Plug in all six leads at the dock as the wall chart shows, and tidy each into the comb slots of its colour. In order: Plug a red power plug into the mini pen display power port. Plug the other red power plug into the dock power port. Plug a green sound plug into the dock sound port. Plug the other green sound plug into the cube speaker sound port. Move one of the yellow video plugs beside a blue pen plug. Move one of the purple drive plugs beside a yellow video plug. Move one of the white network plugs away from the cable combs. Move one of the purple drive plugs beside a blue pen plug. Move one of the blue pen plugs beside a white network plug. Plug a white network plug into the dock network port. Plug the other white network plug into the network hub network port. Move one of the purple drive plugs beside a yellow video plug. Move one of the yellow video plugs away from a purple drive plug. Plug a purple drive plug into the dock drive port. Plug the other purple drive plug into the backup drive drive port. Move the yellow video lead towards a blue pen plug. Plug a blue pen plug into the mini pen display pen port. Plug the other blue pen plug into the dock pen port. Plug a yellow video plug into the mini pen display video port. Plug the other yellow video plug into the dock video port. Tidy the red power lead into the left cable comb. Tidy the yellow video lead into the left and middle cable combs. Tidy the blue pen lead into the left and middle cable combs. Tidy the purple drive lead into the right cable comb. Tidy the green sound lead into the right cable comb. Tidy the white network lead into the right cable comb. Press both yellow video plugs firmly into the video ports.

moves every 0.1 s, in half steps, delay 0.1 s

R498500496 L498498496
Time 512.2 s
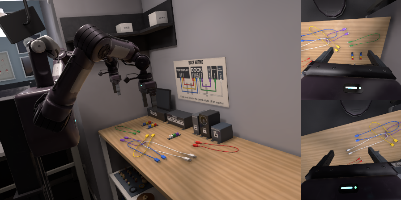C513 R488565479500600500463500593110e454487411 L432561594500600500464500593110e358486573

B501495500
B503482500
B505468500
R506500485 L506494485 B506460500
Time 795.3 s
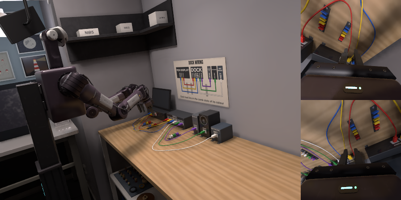C513 R488615617528595512487492599019e439575527 L465616651516597519415504552019e377585601

hold
hold
R499500496500500502500
hold
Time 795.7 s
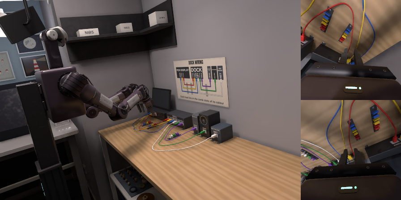C513 R487615617528595512487492599019e439575527 L464616650515597517413505549019e377585601

hold
R498496498 L500500498
hold
L500498498
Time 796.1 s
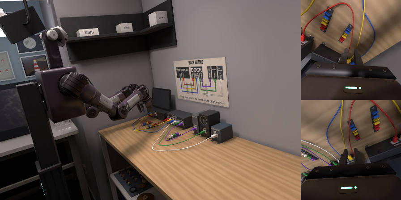C513 R487615617528595512487491599019e439575527 L465616650515597517413505549019e377585601

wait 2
R499500496 L498500498
R499512496e504508503 L498510498e506508503
R499528496e504524503 L498528498e506526503
R500538498e504534503 L500538498e506536503
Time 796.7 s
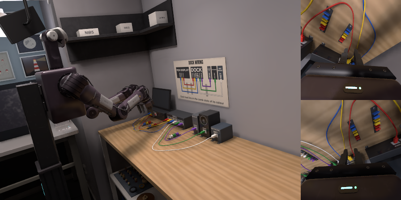C513 R487618617528595512487491599019e439576527 L465618650515597517413505549019e377586601

R500536498e502534504 L500536498e506536503
R498526498e502526504 L500526498e506526503
R498510496
L498498496
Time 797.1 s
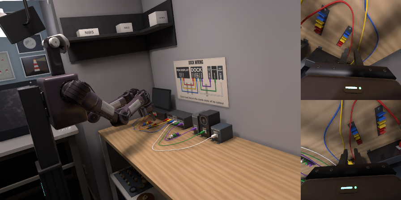C513 R488625617528595512487492599019e439584527 L465626651515597517413505549019e378594601

hold
hold
hold
R498506498500498498500 L500508498
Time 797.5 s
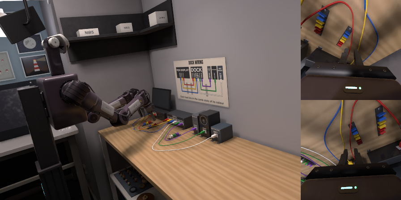C513 R487625617528595512487491599019e439585527 L465625650515597517413505549019e377594601

R496514497500496498500 L500516498500502500500
R495526495500496500500 L498528498
R496534497500496500500 L498536498500502500500
R498536496 L500536498
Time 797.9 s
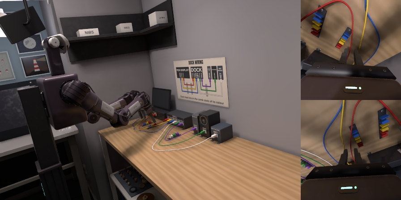C513 R487629617528595512484492598019e439585526 L465630651515597517414505550019e377595601

R499530496 L500532498500502500500
R498522498 L498522498
R498514498 L498512498
L498504498
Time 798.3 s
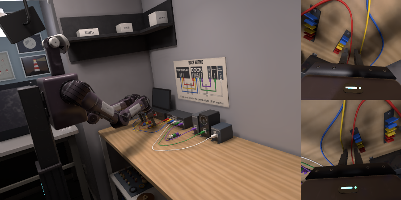C513 R487636617528595512483492598019e439586525 L465637651515597517414505551019e377595599

hold
hold
R498500496500500500480 L498498498502500500481
hold
L500498498500500500500
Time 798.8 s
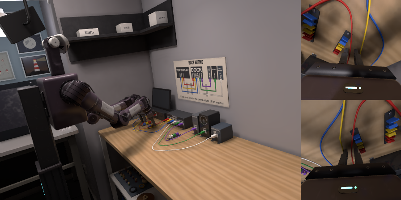C513 R487636617528595512484492598019e439586525 L465637651515597517414505551019e376596599

hold
hold
L498498496
R499492496 L498494496
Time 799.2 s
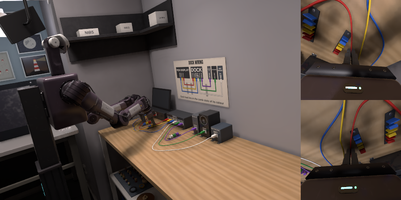C513 R487637617528595512484492598002e439586525 L465637651515597517414505551002e376596599

R499486496 L498486498
R503480496500502500500 L499476504498498502500
R509474493498506502500 L498468514497494504500
R519474490495510505500 L500470532493486507500
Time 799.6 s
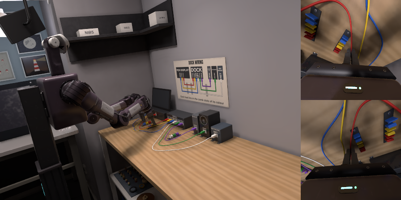C513 R487634616528595512484492598002e439586525 L465635651515598517414504551002e377595600

R530480484491516509500 L500480548487480510500
R534488482489518509500 L503488554485480510500
R535498487491516509500 L507498552487482508500
R529506492495512507500 L507504537491486505500
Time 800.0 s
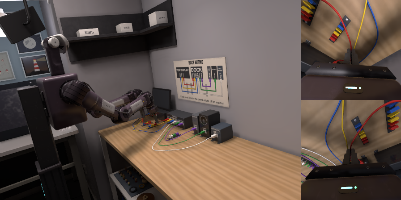C513 R493630614523597504495498600002e441580530 L465630661506599509408502539002e386585607

R520508495498506502500 L507506519
R510504497 L505504507500498500500
R503500494
hold
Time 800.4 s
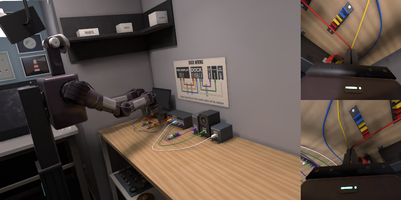C513 R498632614520598500501500600002e444574534 L467632667503600504405502533002e391577611

hold
hold
R501506494 L496504501
R501514492 L496512501
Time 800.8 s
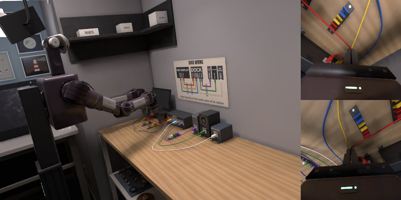C513 R498632614520598500501500600002e444574534 L467632667503600504405502533002e392576611

R501520492 L496518501
R501524492 L494522501
R501524492 L494524501
R499522492 L494520499
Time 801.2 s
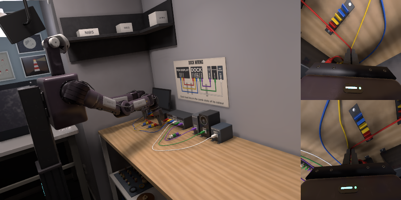C513 R498637614520598500501500600002e444574534 L467637667503600504405502533002e392576611

R497512490 L492512497
R493504491 L489504493
R493498491 L489498493
R495496491 L491496495
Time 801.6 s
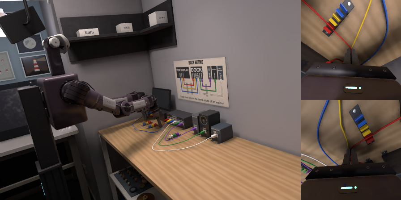C513 R497639614520598500501500600002e443574534 L467639666504600504405502533002e391577610

hold
R497500494
hold
hold
hold
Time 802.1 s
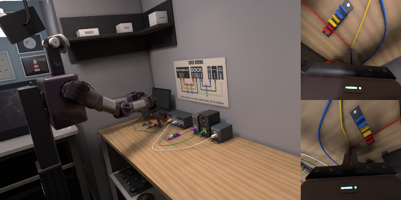C513 R497639613520598500501500600002e443575534 L466639666503600504405502533002e391578610

hold
hold
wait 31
R497498494500502500529 L496498497500500502530
hold
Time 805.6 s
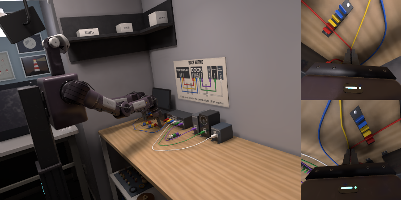C513 R497639613520598500501500600002e443575534 L466639666503600504405502533002e391578610

L496498499502500500500
hold
hold
L499496496
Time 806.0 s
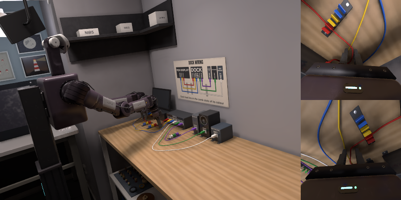C513 R497639613520598500502500600031e443575534 L466639666503600505405501533024e391578610

hold
hold
R499494496 L499494494
R498486498 L501484494
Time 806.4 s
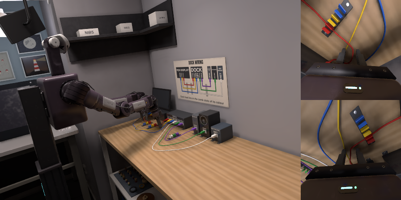C513 R497639613520598500502500600031e443575534 L466639666503600505405501533032e391578610

R498472500 L501472494
R498454500 L501454494
R492448499500500500492 L496450488500500500492
R479454495502500498500 L485456478502500500500
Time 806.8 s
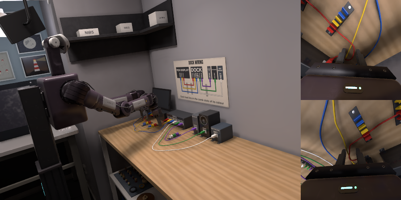C513 R497633614520598500502500600031e443574534 L467633666503600505405501533032e391578610

R463466491505500493500 L473472463506500499500
R446484485506500487500 L461492447510500499500
R442498485506500487500 L458506441512500498500
R454502488505500491500 L468510452508500499500
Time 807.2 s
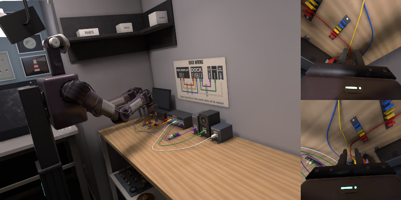C513 R489626613525597503501497600023e440583528 L462627659504599510405501533024e383588606

R473502491503500496500 L482508470504500501500
R490504497 L492506487
L498502496500500500500
hold
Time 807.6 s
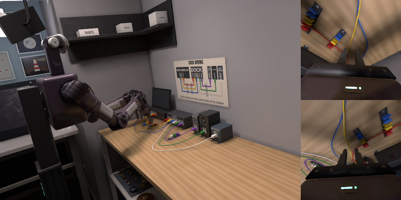C513 R483627611530595506501494600023e437589524 L457629651504599514406499533024e376594604

R498496496
hold
hold
R499506492 L501502496500498500500
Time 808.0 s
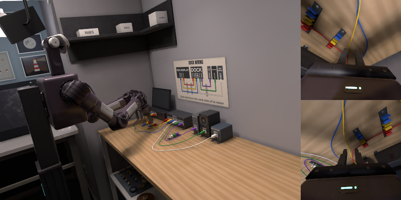C513 R482627612530595506501494600023e437589524 L457629652505599514405500533024e376594604

R496512488 L503508496500496500500
R496522484502498500500 L503518494502494500500
R496530482 L503526492502494500500
R498532486 L501530492500496500500
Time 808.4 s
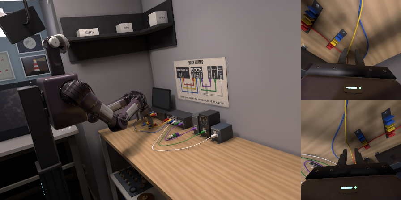C513 R482630610530595506501493600023e437590521 L458632651504599514405500530024e376594603

R499530494 L499528494
R498524496 L500522498
R498514498 L500514498
R500506498 L498506498
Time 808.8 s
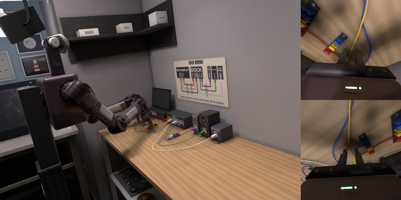C513 R482637608529595506500493600023e436592519 L458638650504599514404499528024e376595602

hold
hold
R499498496500500500476 L500496498500500500476
hold
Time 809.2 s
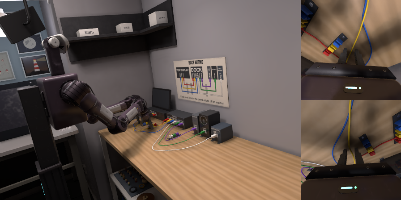C513 R482638608530595506500493600023e436592519 L458639650504599514404500528024e376595601

hold
hold
R498498498 L498498498
hold
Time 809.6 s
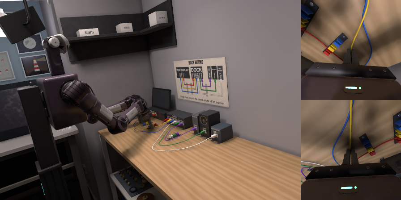C513 R482638608529595506500493600002e436592519 L458639650504599514404500528002e376595601

hold
R500492498 L498492498
R499484496 L498482498
R499476496 L498470500500498500500
R501472494500504500500 L499464504500496500500
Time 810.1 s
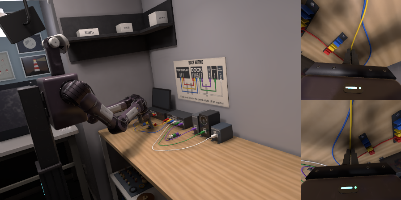C513 R482636608530595506500493600002e436592519 L458638650504599514404500528002e376595602

R509472491498512502500 L494468515498490500500
R516478484499518506500 L491474525496484501500
R522486481499524508500 L488482536494478501500
R523490479497528510500 L485490542494476501500
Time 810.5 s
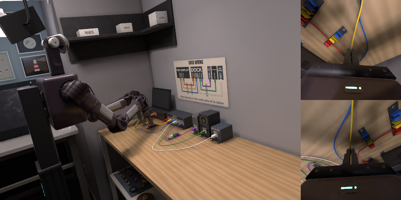C513 R484631607528596503508494599002e437591521 L457631654503599513402500521002e378593605

R527492476497530510500 L486492544494474501500
R527496478499528510500 L489494544496476501500
R528500486499522508500 L497498537496480501500
R529504494499516504500 L504504530498486500500
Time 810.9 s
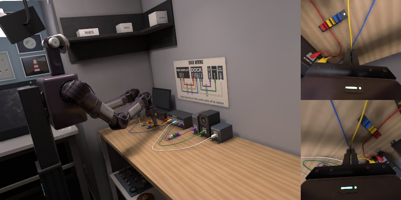C513 R490630602520598497530497595002e438588524 L455630664500600508400500502002e381588609

R524508499500510502500 L511508521500492500500
R516510500 L510508513
R509506495 L505504507
L499500504502500500500
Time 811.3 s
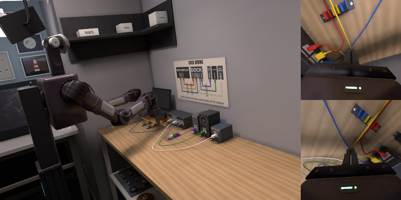C513 R495631603516599495538498592002e440584527 L457632669499600506400500495002e386582611

hold
hold
R505506491 L496504502
R505512491 L496510502
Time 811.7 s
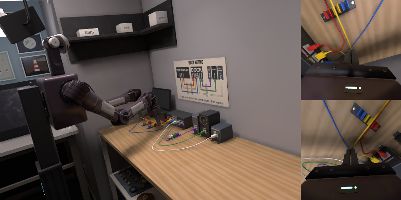C513 R495632603516599496538498592002e440584527 L457632669500600505400500495002e386582611

R505518491 L494514503
R503522492 L494516503
R503522492 L494520503
R503522490 L496520501
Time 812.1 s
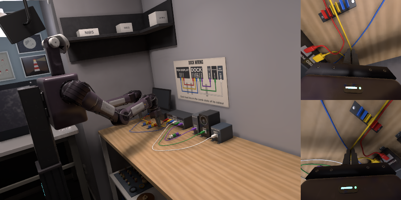C513 R495635604516599496538498592002e440584527 L457635669500600505400500494002e386582611

R503518490 L496516501
R501514490 L494512503
R499508490 L492504499
R495502491 L489498495
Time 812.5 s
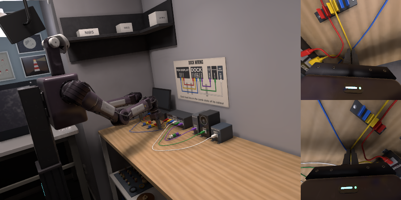C513 R495639603516599496538498592002e440584527 L457639669499600505400500495002e387582610

R495498491
L494496499
R499498492 L496496499
hold
